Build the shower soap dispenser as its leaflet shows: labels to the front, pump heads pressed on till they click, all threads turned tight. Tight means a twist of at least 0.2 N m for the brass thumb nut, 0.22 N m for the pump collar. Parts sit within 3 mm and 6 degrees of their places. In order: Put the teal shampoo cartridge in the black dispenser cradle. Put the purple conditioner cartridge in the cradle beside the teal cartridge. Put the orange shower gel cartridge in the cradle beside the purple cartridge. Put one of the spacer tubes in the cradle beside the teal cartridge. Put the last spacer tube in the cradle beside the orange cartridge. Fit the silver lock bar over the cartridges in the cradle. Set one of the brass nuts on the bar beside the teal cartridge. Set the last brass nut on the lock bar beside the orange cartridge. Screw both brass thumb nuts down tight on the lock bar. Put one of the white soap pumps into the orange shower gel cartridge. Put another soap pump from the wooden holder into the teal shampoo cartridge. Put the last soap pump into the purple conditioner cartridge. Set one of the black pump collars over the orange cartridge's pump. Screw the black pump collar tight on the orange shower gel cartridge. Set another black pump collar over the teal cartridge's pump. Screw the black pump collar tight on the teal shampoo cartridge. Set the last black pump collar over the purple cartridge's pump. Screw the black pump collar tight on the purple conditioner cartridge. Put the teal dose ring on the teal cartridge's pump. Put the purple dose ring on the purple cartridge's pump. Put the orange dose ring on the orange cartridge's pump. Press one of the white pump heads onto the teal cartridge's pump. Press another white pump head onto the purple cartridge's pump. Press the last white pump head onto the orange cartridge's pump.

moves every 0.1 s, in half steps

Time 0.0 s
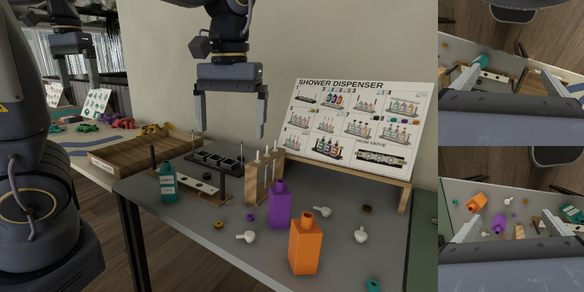C520 R504531360500600500411500545110e439460317 L406513412500600500411500545110e329459400

R498498499 L498498499
B504499497
B514496491
R499500502 L499500502 B528492482
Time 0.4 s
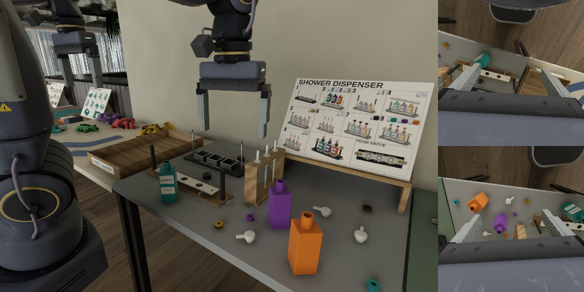C520 R506531360500600500412500547110e441460318 L410513414500600500412500547110e332459403

B540488474
B549485467
B555483463
B556483463
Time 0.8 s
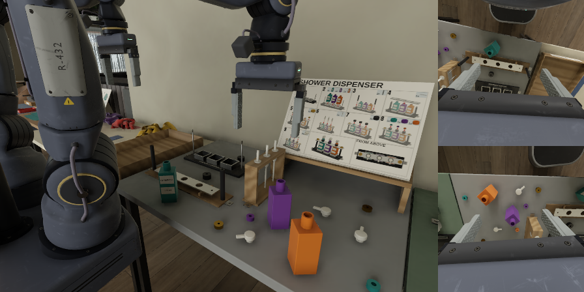C520 R524531363500600500417500555110e453460327 L433513427500600500417500555110e352459421

B554484464
B550485467
B541488473
B529491480
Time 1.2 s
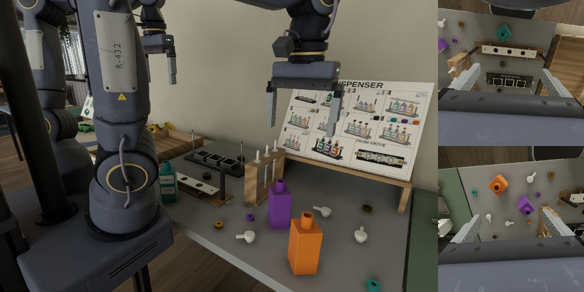C520 R540531364499600500422500563110e466460334 L456513436500600500422500563110e375459438

B515496490
hold
hold
hold
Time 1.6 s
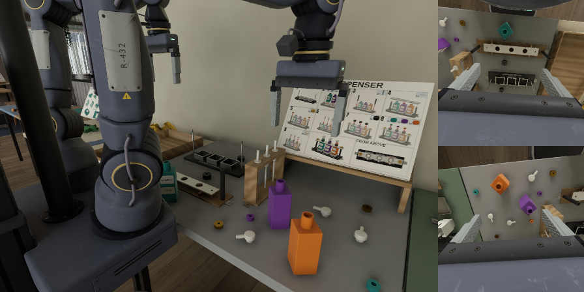C520 R541531363500600500423500564110e468460335 L457513436500600500423500564110e379459441

hold
hold
hold
hold
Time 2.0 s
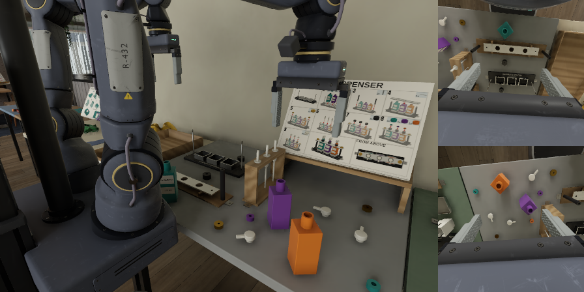C520 R541531364500600500423500564110e469460336 L458513436500600500423500564110e380459441

L494522481500512500460
L491548460500524500460
L492570452500534500460
L492584454501540498500
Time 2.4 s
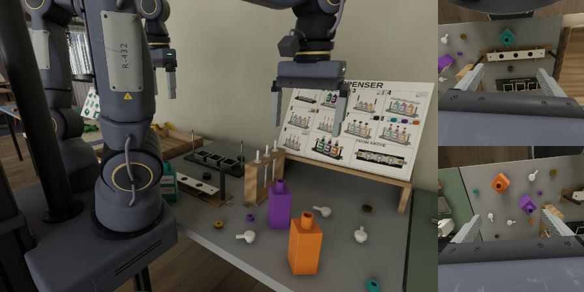C520 R541531364500600500423500564110e469460336 L457522430499600500434499575097e380459441

L494594466501540498469
L494598476498540499500
L496598488498540499500
L497598492500540500500
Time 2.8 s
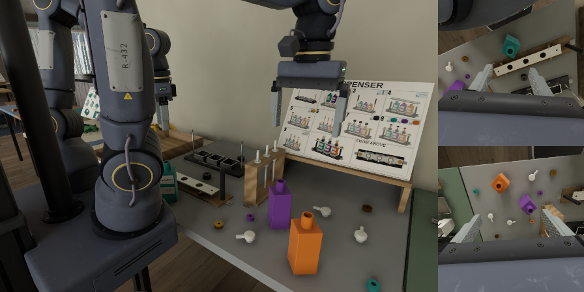C520 R541531364500600500423500564110e469460336 L456547424500600500464500593066e385459442

L496598494500540500500
L497594497498538499500
L496580499499532497500
L498560499501524498500
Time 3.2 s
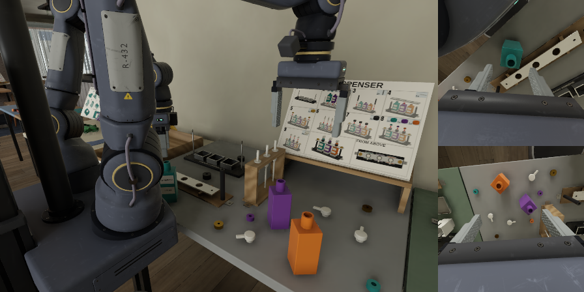C520 R541531364500600500423500564110e469460336 L456566423500600500490500599066e395461444

L498532499500512500500
hold
hold
L496498500501500498500
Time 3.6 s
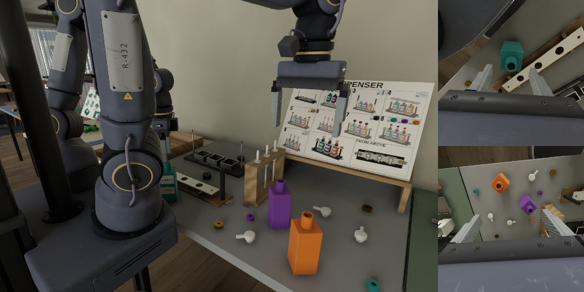C520 R541531364500600500423500564110e469460336 L456569423500600500493500600066e398462445

hold
hold
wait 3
L497496501
hold
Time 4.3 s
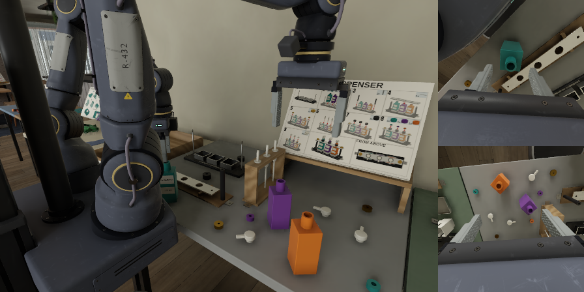C520 R541531364500600500423500564110e469460336 L456569423500600500493500600066e398462445

hold
L496500499
hold
L498518499
L500550500500498500500
L500574500
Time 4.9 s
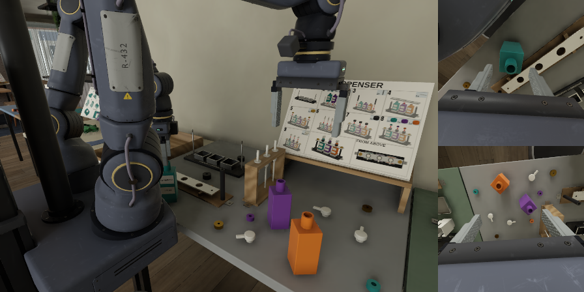C520 R541531364500600500423500564110e469460336 L456572423500600500493500600066e402463445

L498580499
L498570499
L496548499
L496528499
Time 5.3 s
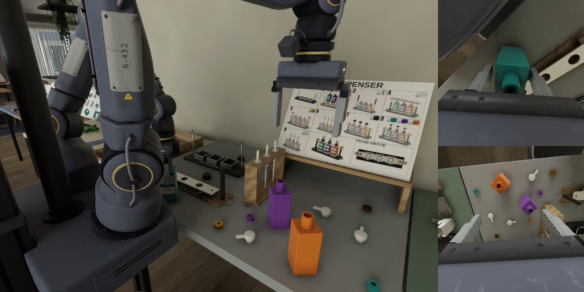C520 R541531364500600500423500564110e469460336 L456589423500600500492500600066e414467444

hold
hold
hold
L498498499500500500473
hold
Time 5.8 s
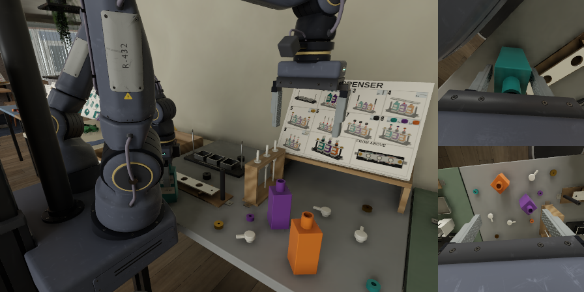C520 R541531364500600500423500564110e469460336 L456590423500600500492500600066e415468443

hold
hold
hold
hold
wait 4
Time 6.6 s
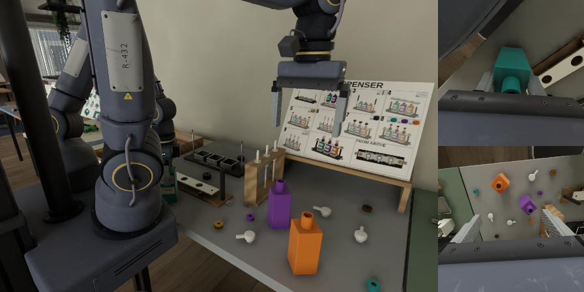C520 R541531364500600500423500564110e469460336 L456590423500600500492500600050e415468443

L499474504
L501450513500504500500
L509438538500512500500
L516438564500520500500
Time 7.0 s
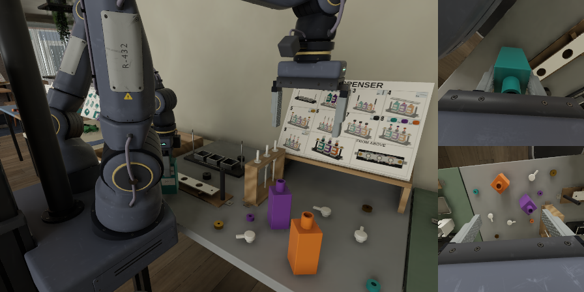C520 R541531364500600500423500564110e469460336 L457583425500600500495500600050e407466447

L521450585500526500500
L524466595501528498500
L526476600501526498500
L526482602500526500500
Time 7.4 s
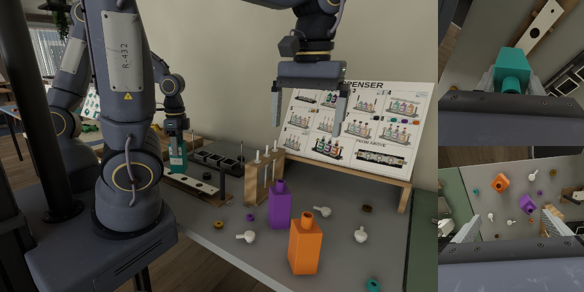C520 R541531364500600500423500564110e469460336 L463573447500600500516500599050e401467456

L527486604502526501500
L528488602503526499500
L528488601501526498500
L526490600500526500500
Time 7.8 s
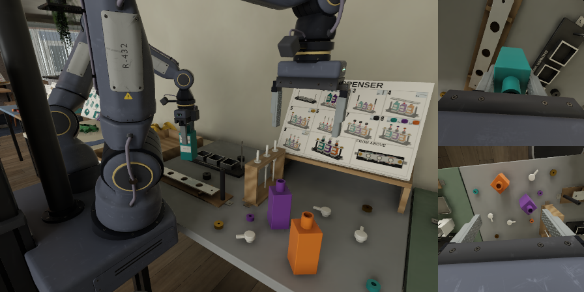C520 R541531364500600500423500564110e469460336 L469571470500600500535500594050e402473465

L526490602502528501500
L527492604503528499500
L526496600501526498500
L526504595501524498500
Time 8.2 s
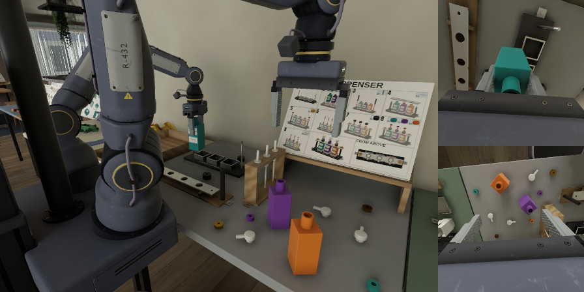C520 R541531364500600500423500564110e469460336 L476570492500600500553500584050e406481473

L520516576501522498500
L513526550500518500500
L506518524
hold
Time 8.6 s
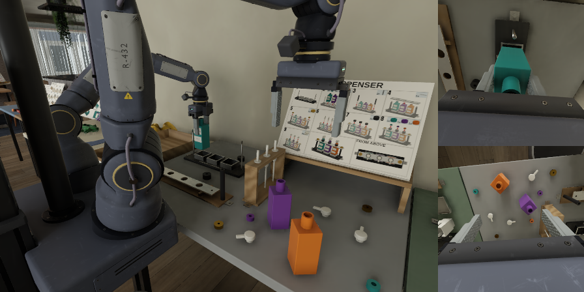C520 R541531364500600500423500564110e469460336 L479575505500600499564501577050e410489479

L498496499503500499500
hold
hold
L499514497498500499500
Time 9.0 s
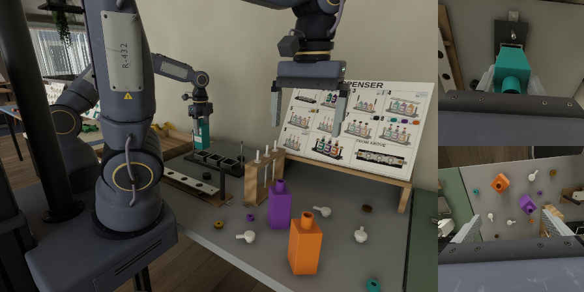C520 R541531364500600500423500564110e469460336 L479574505500600500564500577050e410488479

L500528496
L500530496499500497500
L497522497
L496520499
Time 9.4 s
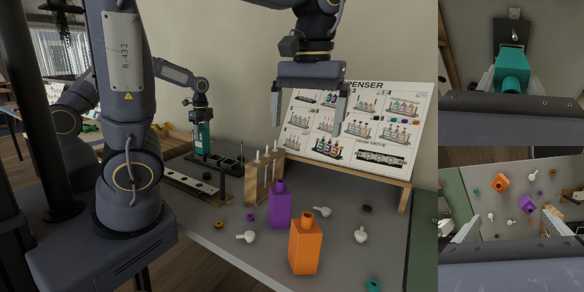C520 R541531364500600500423500564110e469460336 L479580504501600499564500577050e411490480

L498520499
L500524500
L503524499
L503514499
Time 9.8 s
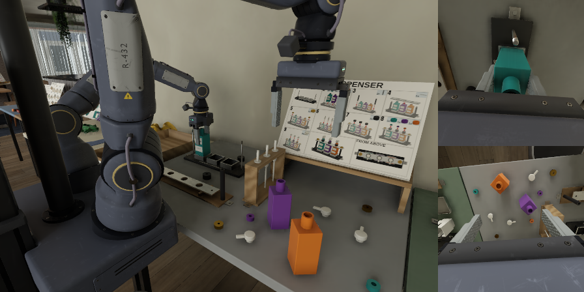C520 R541531364500600500423500564110e469460336 L479586504501600499564500577050e413493481

hold
hold
L501500498501500498516
hold
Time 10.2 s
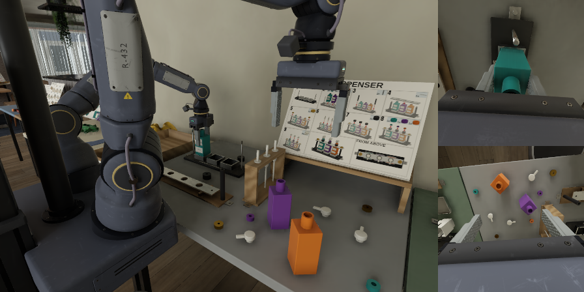C520 R541531364500600500423500564110e469460336 L480587504500600500563500577050e413493481

hold
hold
L498500499498500499500
hold
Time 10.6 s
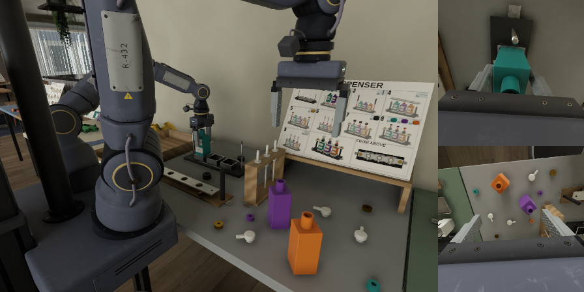C520 R541531364500600500423500564110e469460336 L480587504501600499564500577066e413493482

hold
hold
R495518519500516500460 L496464499
R494542543500532500460 L496430500
R493558557500544500460 L497408501
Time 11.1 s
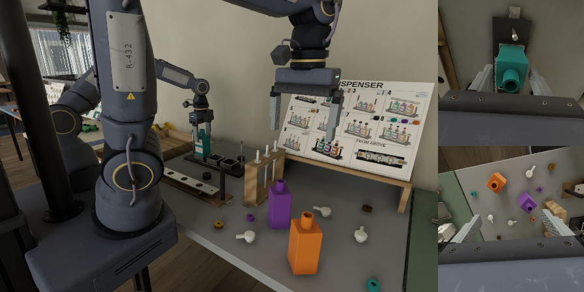C520 R541536368500600500431500572103e471460336 L480580504501600499563500577066e411490480

R491564563500550500463 L490402498500496500500
R490572567501554498500 L465402495500472500500
R491574563501554498500 L438414494500444500500
R493578553501554498500 L416434490500432500500
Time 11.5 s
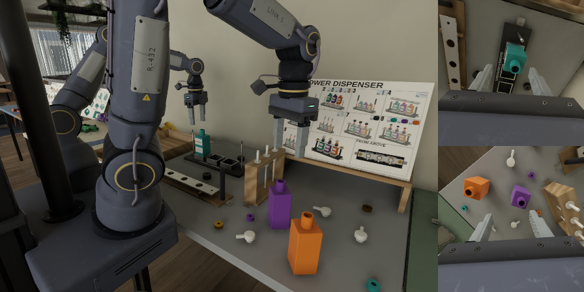C520 R539551382500600500464500593066e481462340 L473560503501600500546500589066e403480474

R495582541500552500500 L404448489499428502500
R495572526502544501500 L397458491499428502500
R496556511503534499500 L397466491499430502500
R497532503501518498500 L394470487499430502500
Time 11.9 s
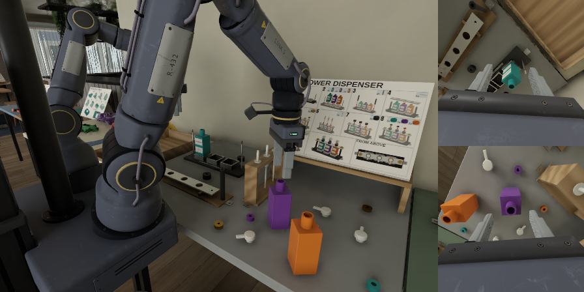C520 R539567389500600500496500600066e491465345 L452550501501600500494500600066e385469465

L392474487499430502500
L391474489500428500500
L393474489500430500500
L393474489497430501500
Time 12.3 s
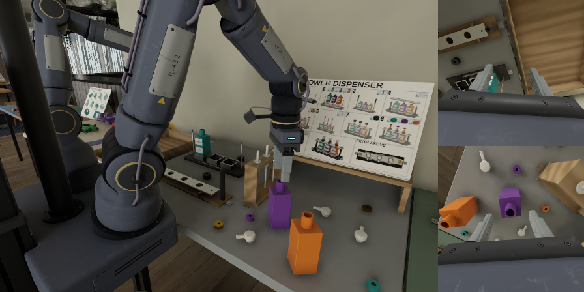C520 R539568389500600500498500600066e491465345 L432545499501600501449500586066e369463452

L397476489497432501500
L414480491499444502500
L433484492499458502500
L463490497499476502500
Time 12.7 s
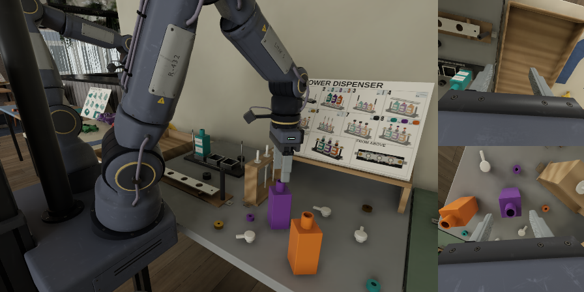C520 R539568389500600500498500600066e491465345 L410540497501600500414500551066e358461442

L488496498
hold
L499500497500500500500
L498500499
hold
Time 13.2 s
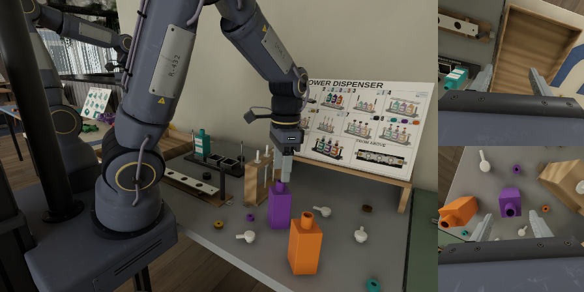C520 R539568389500600500498500600066e491465345 L409540497500600500412500548066e357461441

hold
R497498497
hold
hold
hold
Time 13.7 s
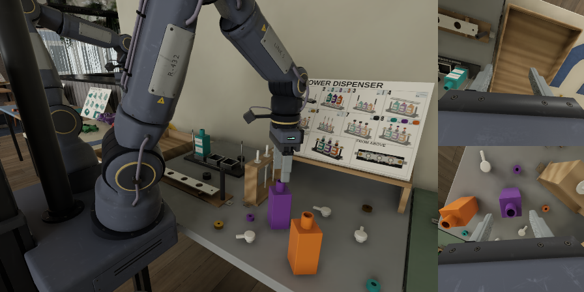C520 R539568389500600500498500600066e491465345 L409540497500600500412500548066e357461441

R501532498
R503566497500498500500
R501582496
R501576498
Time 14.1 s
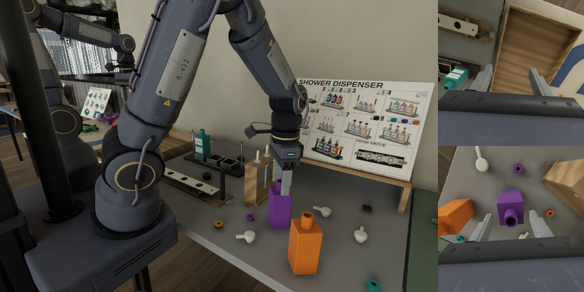C520 R539580388500600500497500600066e498468348 L409540497500600500412500548066e357461441

R498558499
R498536499
R499518497
hold
